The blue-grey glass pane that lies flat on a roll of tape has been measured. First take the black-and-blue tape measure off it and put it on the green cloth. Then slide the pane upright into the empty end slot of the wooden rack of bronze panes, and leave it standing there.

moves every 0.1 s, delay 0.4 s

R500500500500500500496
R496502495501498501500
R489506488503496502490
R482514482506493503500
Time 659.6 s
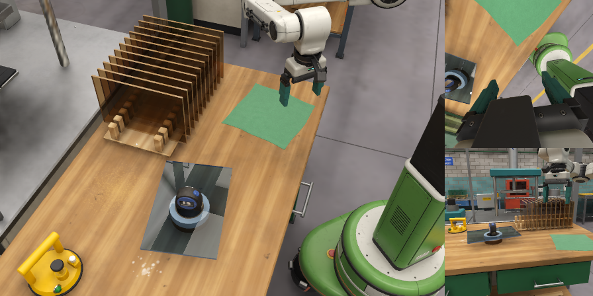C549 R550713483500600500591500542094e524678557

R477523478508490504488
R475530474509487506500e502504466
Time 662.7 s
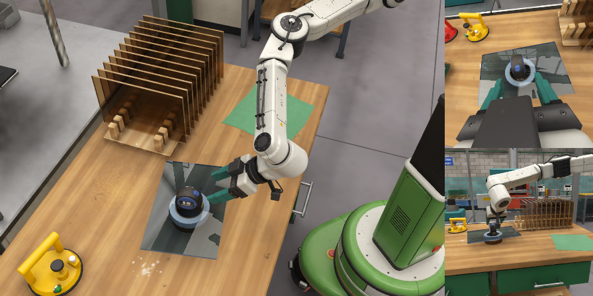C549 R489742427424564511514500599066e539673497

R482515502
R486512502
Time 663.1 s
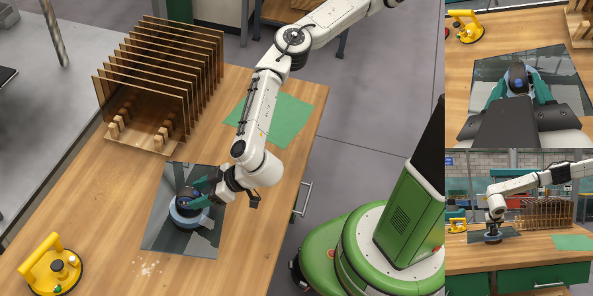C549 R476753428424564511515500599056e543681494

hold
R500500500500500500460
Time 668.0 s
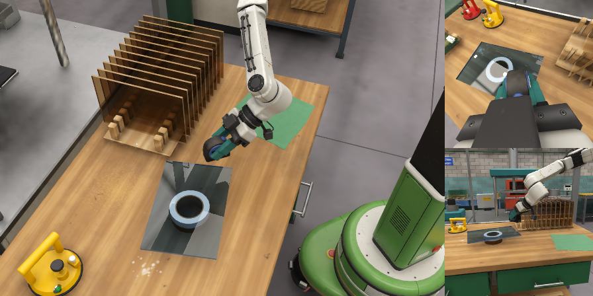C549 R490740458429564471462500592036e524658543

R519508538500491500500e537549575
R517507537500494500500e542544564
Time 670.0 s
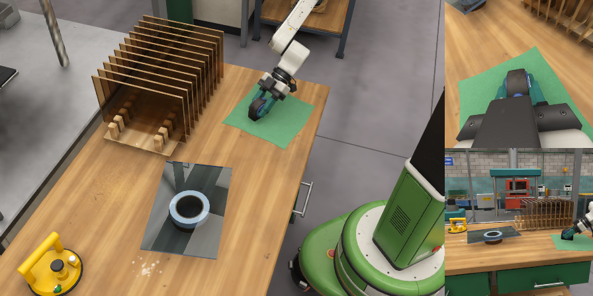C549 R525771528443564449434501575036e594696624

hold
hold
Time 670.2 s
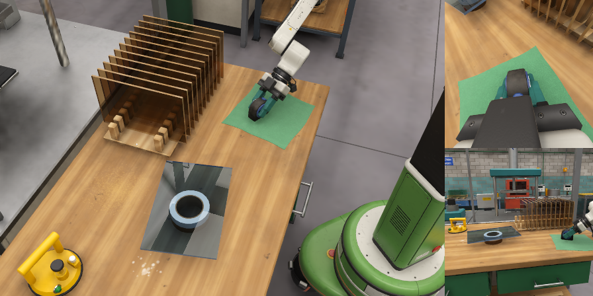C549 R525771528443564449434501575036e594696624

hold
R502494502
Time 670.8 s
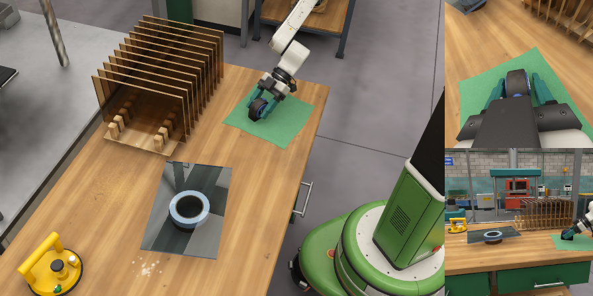C549 R525771528443564449434501575056e594696624

R511468510
R507478506
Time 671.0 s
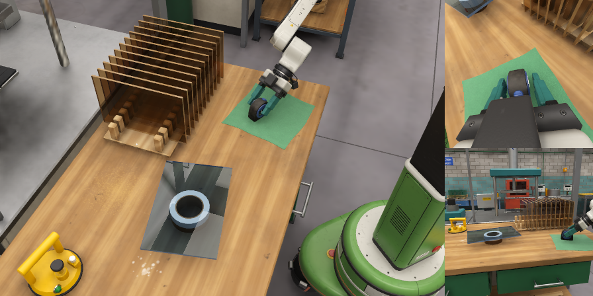C549 R527767529443564449434501575056e595695626

R503491502
hold
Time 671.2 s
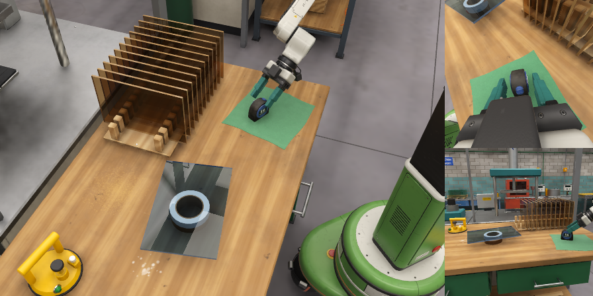C549 R529759532443564449434501575057e597690629

hold
hold
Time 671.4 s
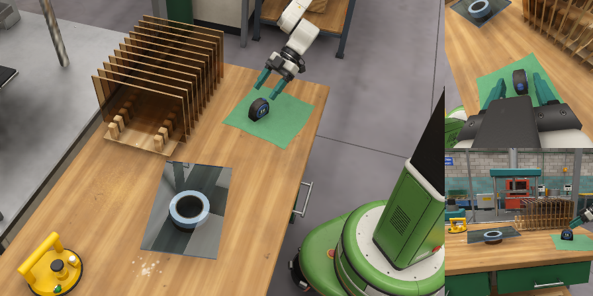C549 R532753534443564449434501575060e600685632

hold
hold
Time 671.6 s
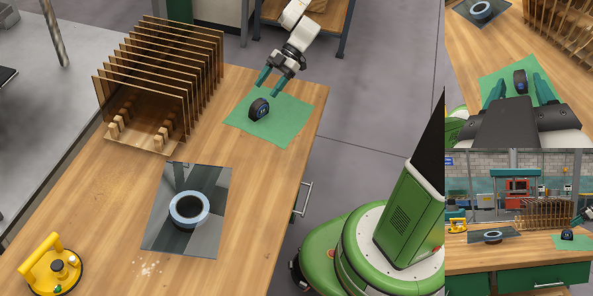C549 R532752534443564449434501575060e600683633

hold
R500500499
R501500496499499499500
R503500492497498498500
R505500486495498496500
R507500481493497495500
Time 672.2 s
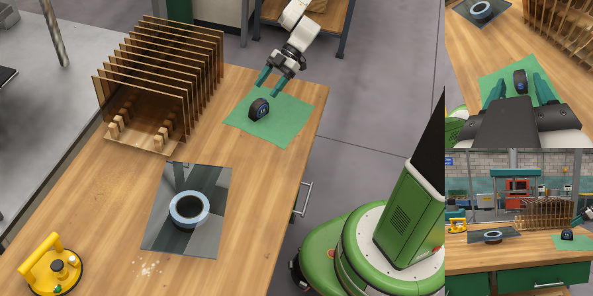C549 R532752534443564449434501575060e600683633

R509499476491496493500
R510498472490496492500e479500494
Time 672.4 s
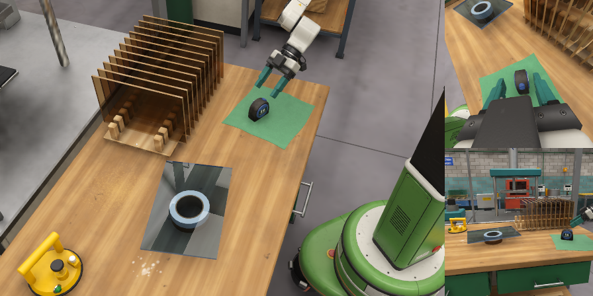C549 R532752533444564448433502574060e599683633

R511497469489496490500e477502492
R512495466487496489500e473501490
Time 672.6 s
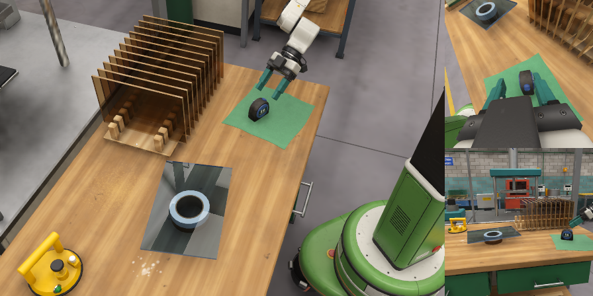C549 R533752529447564444432508573060e597683633

R512494464485496488500e468499487
R512492462485496486500e465498484
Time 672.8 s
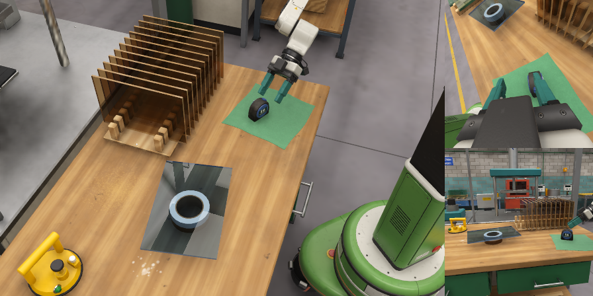C549 R535752524452562438430516570060e593682632

R510490461485497484500e463499481
R508488460484499484500e462499478
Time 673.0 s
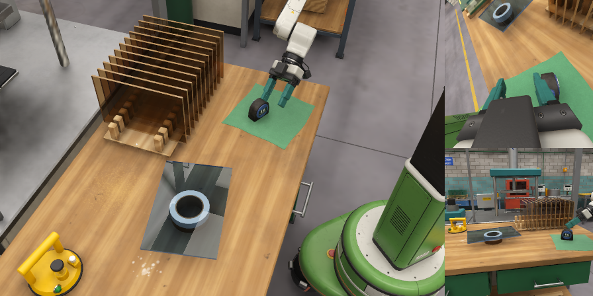C549 R538751517459560431430528566060e588683630

R505488460484501483500e461498475
R502487460484502482500e461499471
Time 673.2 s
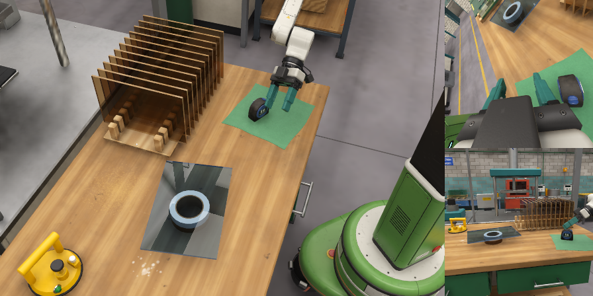C549 R540750509466555424432542560060e582683628

R498488460485503482500e462500467
R492489461486505483500e464500464
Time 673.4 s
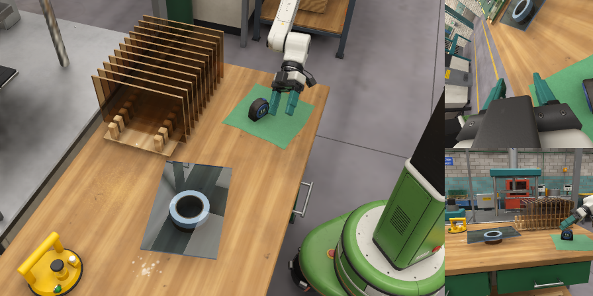C549 R542748500474550417437556554060e574683624

R490490460487507483500e466499461
R486493461488509483500e468500458
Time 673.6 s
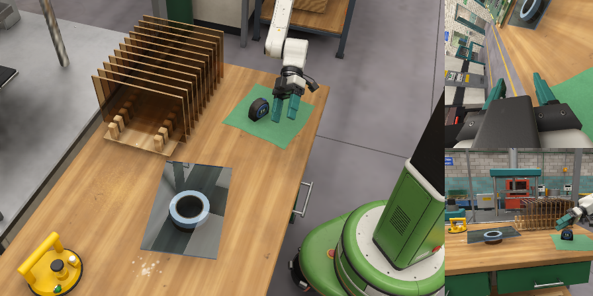C549 R543745491479542412446570546060e565683618

R482496462489510484500e471501456
R479499463491512485500e475501454
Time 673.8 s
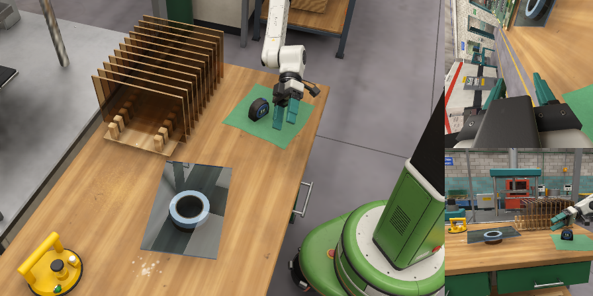C549 R542743483482535408457581539060e557683612

R477501464492513486500e478501452
R476504465493514488500e481501451
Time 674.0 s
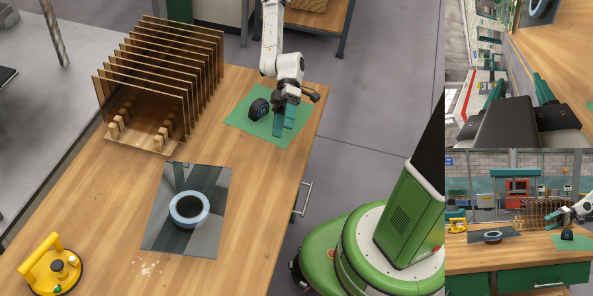C549 R539741474481529406470589533060e549683603

R475506467494515490500e485502451
R475507470495516492500e489502452
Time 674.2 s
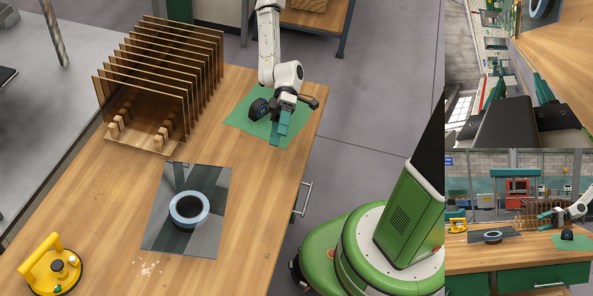C549 R535740466477524406484595528060e542682593

R477508472495516494500e492501451
R479508474496515495500e495501452
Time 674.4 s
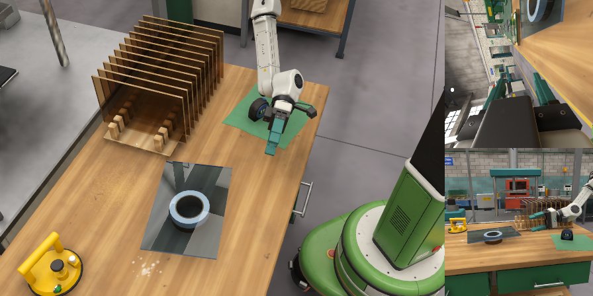C549 R530740458470521407496597523060e537682583

R480507477497515497500e497500455
R482505480497515498500e500501457
